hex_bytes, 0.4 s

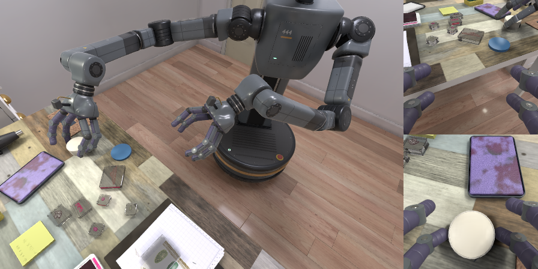R -413 572 419, -26 75 -61, -92 0 40, 95, tips 22 -57 176, 22 57 176, -22 43 174, -22 -42 174. L -32 525 418, -79 50 -35, -40 0 92, 108, tips 22 63 176, 22 -64 176, -22 -63 176, -22 63 176. Camera 609, 3 77 64, 100 -4 0

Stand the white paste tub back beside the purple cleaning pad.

80B7F87F88008008005D880080080080080080080088D80B80077680E80080080080080080049D800800800800800800800800800800800800
